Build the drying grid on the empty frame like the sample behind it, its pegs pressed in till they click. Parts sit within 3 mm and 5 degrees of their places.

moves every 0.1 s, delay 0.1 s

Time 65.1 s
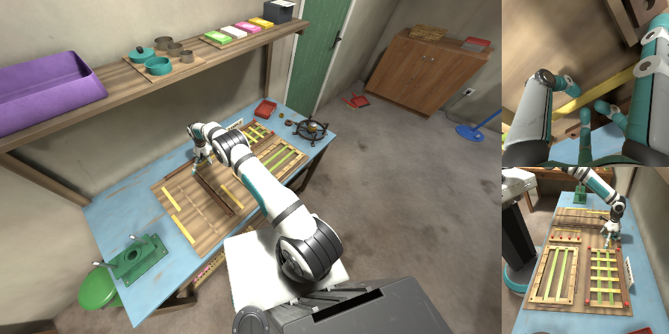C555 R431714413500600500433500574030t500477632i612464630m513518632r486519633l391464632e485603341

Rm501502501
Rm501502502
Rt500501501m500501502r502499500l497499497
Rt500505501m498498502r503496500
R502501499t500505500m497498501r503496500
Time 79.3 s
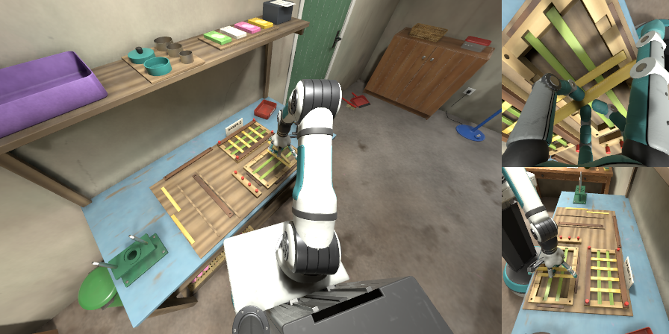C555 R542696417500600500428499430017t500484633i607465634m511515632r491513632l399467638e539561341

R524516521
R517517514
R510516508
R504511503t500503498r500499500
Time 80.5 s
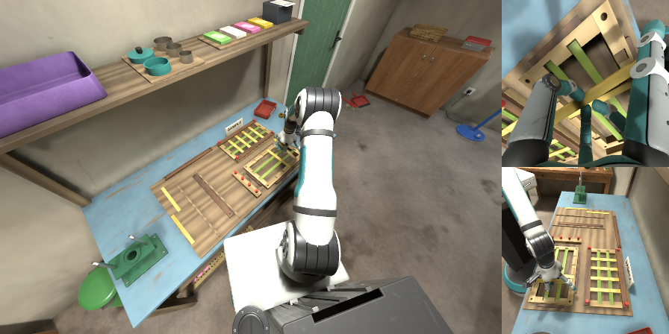C555 R549697423500600500429500430017t500485632i607465634m510515632r491513633l399467638e543569346

R464482465t500502499m500498499
R461488462
R461492462
R461494463
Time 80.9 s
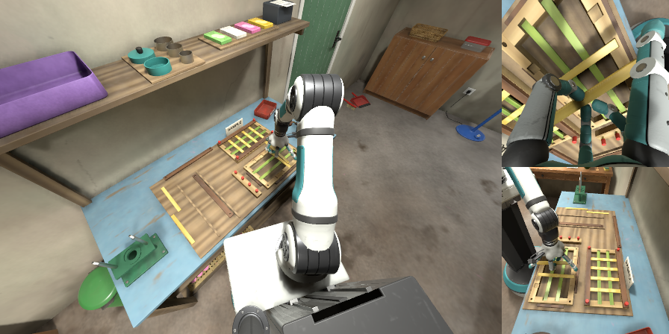C555 R534690409500600501429500430017t500485633i607465634m511515632r491513633l399467638e536556337

R461496463499501500500
R460498462
R460500462
R461501462500500501500
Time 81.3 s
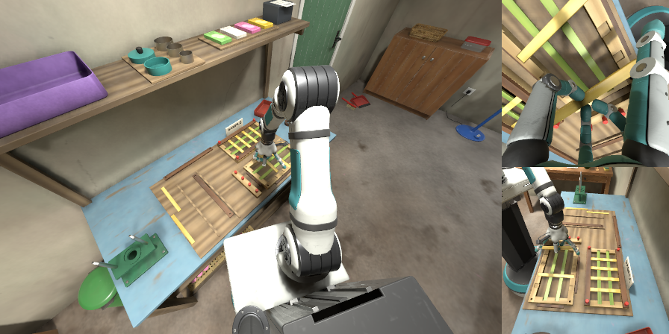C555 R517689393501600500428500431017t500485633i607465634m511515632r491513633l399467638e528549329

R462503462
R461505462
R461506463
R462508463
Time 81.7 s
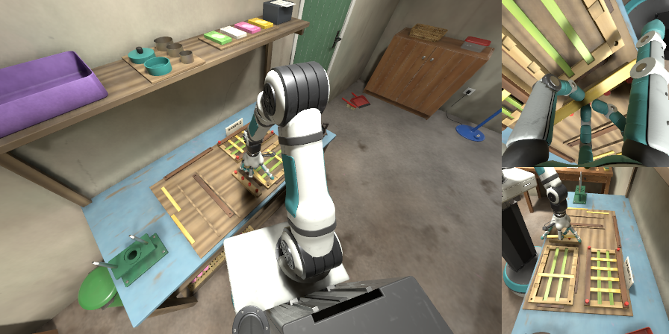C555 R500691377500600500428500431017t500485633i607465634m511515632r491513633l399467638e520545323

R462510463
R463513463500501501500
R464515464
R468520468
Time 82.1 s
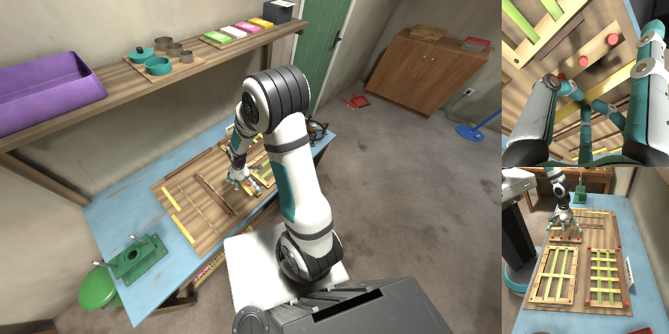C555 R484696362500600501427501432017t500485633i607465634m511515632r491513633l399467638e511544318

R473524474
R483527483
R493527491
R499523497
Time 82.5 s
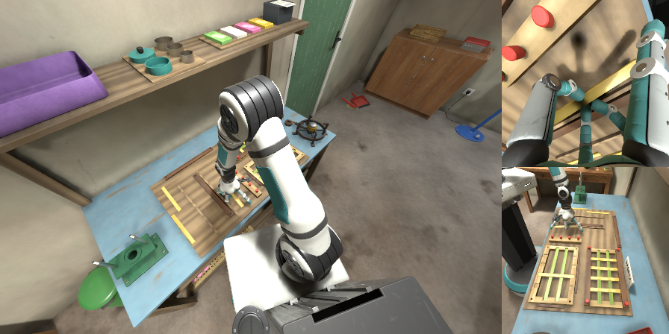C555 R474706353500600500427500432017t500485633i607465634m511515632r491513633l399467638e500550319

R501517499
R501510500
R501505499m500499499
R501501500500500500500t500501500m500499500r500499500
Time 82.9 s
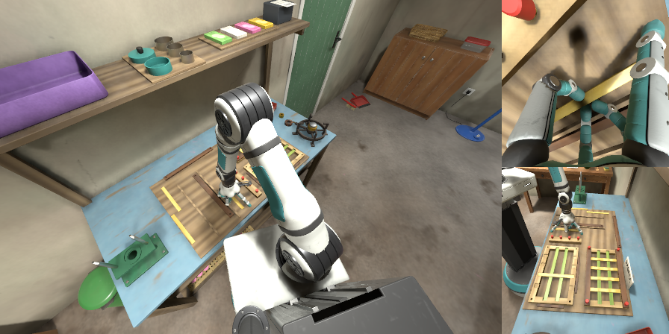C555 R474713352500600500427500431017t500485633i607465634m511515632r491513633l399467638e497555323

Rt500499500m500501500r500501500
Rr499501500
R501500499t500498500m501502500r499501500
Rt500498500r499501500
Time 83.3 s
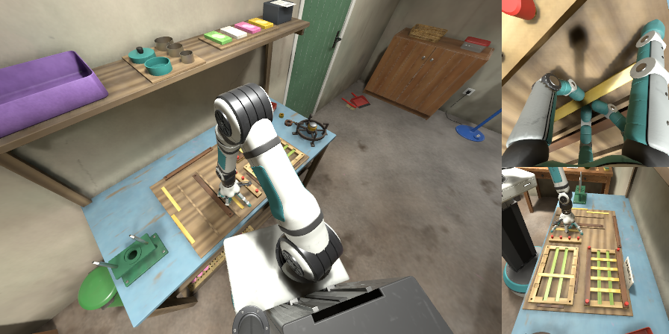C555 R474713352500600500427500431018t500484633i607465634m511515631r491514633l398467638e496556323

Rt500496500m503504501r498503500
Rt500493500i502499498m506508501r495506500l497499498
Rt500493500i504499497m507510502r495506500l492497494
Ri504499496m507510502r495505500l491497493
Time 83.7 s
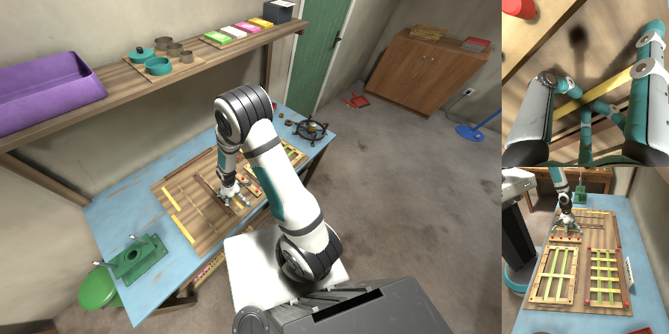C555 R474713352500600500427500431027t500478633i607465634m513518631r488517632l397467637e496556323

Ri504499496m505508503r496504501l492497494
Ri503499497m504506502r497504501
R501499499
R501496499r498502501
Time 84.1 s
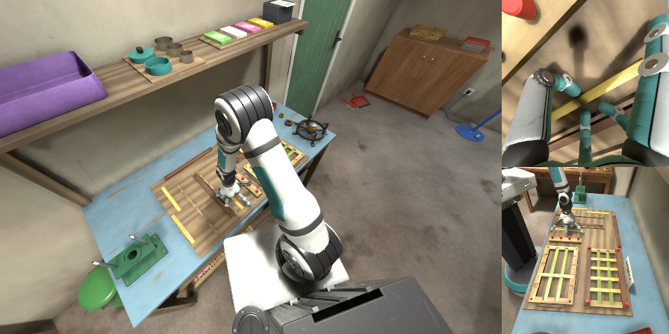C555 R473713352500600500427500432038t500475633i612464630m518524632r485521632l388463630e496555323

R501493498i501500499m502503503r500500501
R502488499m500500501r501498500
R502485499m497496500
R501485500m496494499
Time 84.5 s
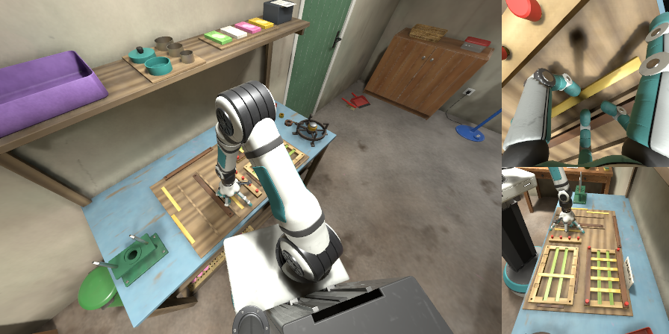C555 R474710352500600500427500431041t500475633i612464629m520527634r484521633l388463629e498553322

R501486500m496495499r501499500
R501491499m497496499
hold
hold
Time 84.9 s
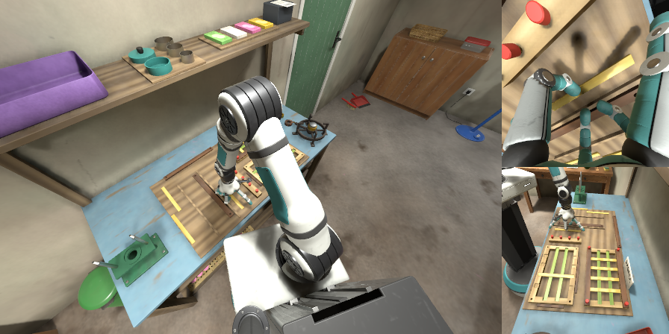C555 R474705352500600500427500431035t500475633i613464629m515521633r485520633l388463629e500550319

hold
R501499500
hold
R502499500
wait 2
R501499500
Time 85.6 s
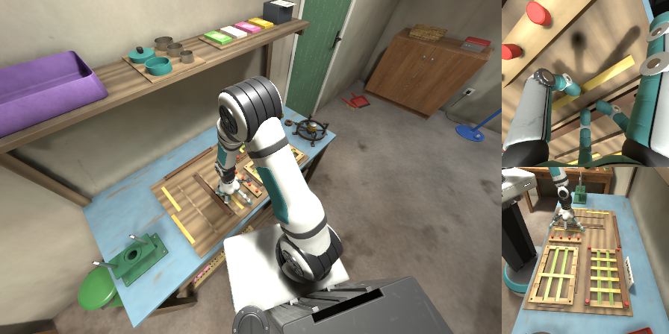C555 R474705353500600500427500431034t500475633i613464629m515520632r485520633l388463629e500550319

hold
R501500500t500502500m499499500r501499500
R502505499t500501499i499500501r501499499
R502511499t500502498i496501503m499498499r502498498l503501503
R502515500t500501500i500499500m500499500r500499500l500500499
R502515500t500502499i498501502m499499499r501499499l501501501
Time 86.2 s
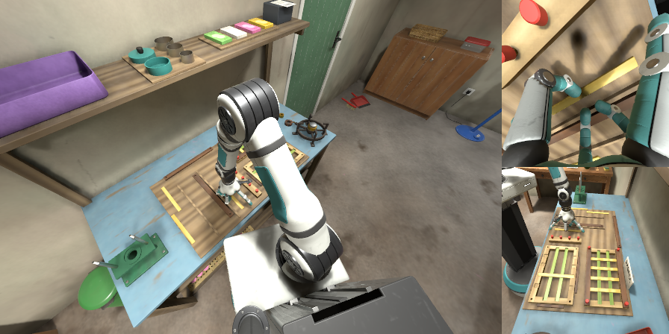C555 R474709353500600500427500431031t500476632i610464631m514519632r487519632l388464630e499552320

R502512500i497501503r501499500l502501502
R503509500t500500501i501500499m500500501r500500501l496499496
R504506502m500500501l496499496
R506503503
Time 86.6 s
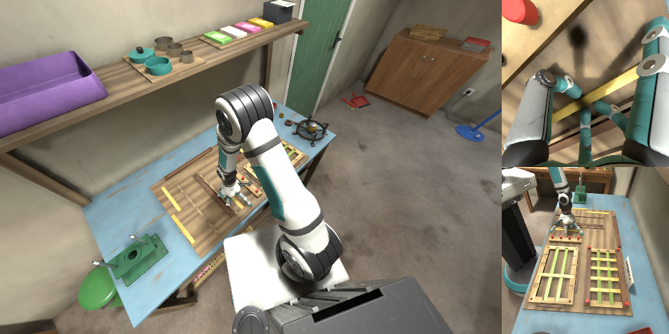C555 R475714353500600500427500431029t500477632i610464631m513518632r487518632l390464632e497556324

Rl496499496
hold
Rl496498496
Rt500503500m498497500r502497500l498499498
Rt500505500m497496500r503496500l498499498
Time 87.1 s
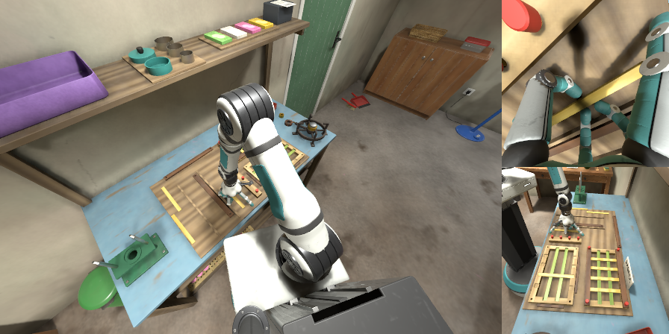C555 R476714354500600500427500431029t500478632i612463629m513518632r487519633l389464631e497556325

hold
Rt500504500m497496500r503496500
Rt500504500m497496500r503496500
Rt500504500m497496500r503496500
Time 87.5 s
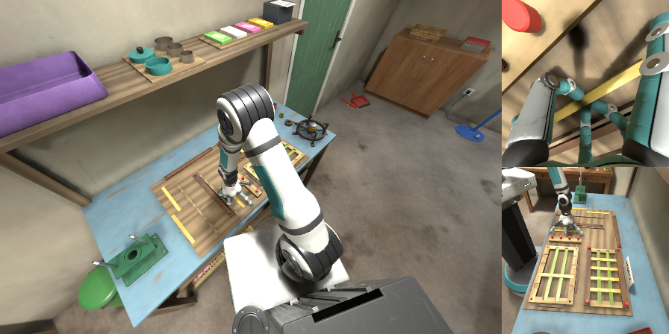C555 R476714354500600500427500431019t500483632i612463629m510514632r490515633l388464630e497556325

Rt500500499m500499500r500499500
R502501500t500501498i497501503m499498498r501498498l501500501
R502499500i496501504l503501503
R502495500t500503499i495502505l504501503
R501490500i494502505l504501503
